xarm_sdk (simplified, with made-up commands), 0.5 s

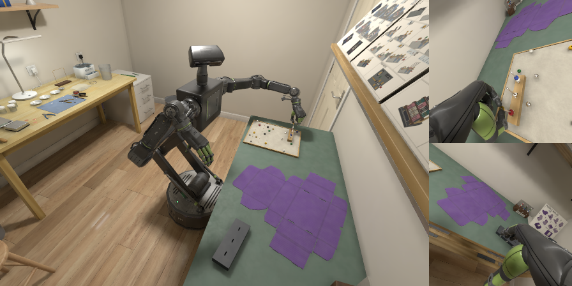R 256 -440 251, 0 0 -100, 100 0 0, 96, tips 15 -12 123, 21 106 124, 4 106 125, -13 107 122, -28 104 102. L 571 375 82, 0 1 -100, -73 69 0, 1, tips 18 -34 106, 19 -57 108, 7 -44 65, -10 -42 58, -22 -42 52. Base. Camera 588 -1036 835, -32 73 -60, 89 45 6
right.set_servo_cartesian([255.8, -440.2, 250.9, -179.9, -0.1, 90.0])
right.set_gripper_position(850)
right.move_thumb(14.9, -12.0, 123.1)
right.move_index(21.1, 105.7, 124.2)
right.move_middle(3.9, 106.3, 125.3)
right.move_ring(-12.5, 106.7, 121.6)
right.move_little(-28.2, 104.4, 102.2)
left.set_servo_cartesian([571.2, 375.4, 81.9, 179.8, 0.2, -133.3])
left.set_gripper_position(12)
left.move_thumb(17.9, -34.1, 106.2)
left.move_index(18.8, -56.7, 107.5)
left.move_middle(6.6, -44.4, 64.6)
left.move_ring(-10.4, -41.5, 57.9)
left.move_little(-21.7, -41.7, 52.4)
base.move(0.0, 0.0, 0.0)

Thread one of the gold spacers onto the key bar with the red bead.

right.set_servo_cartesian([255.6, -440.2, 250.9, -180.0, -0.1, 90.0])
left.set_servo_cartesian([571.4, 375.8, 51.2, 179.7, 0.2, -133.2])
left.set_gripper_position(0)
left.move_thumb(18.5, -38.2, 104.1)
left.move_index(19.5, -52.9, 105.5)
left.move_middle(6.5, -45.0, 64.9)
left.move_ring(-10.5, -41.7, 57.9)
left.move_little(-21.3, -41.7, 52.2)
base.move(-0.2, 0.1, 0.0)
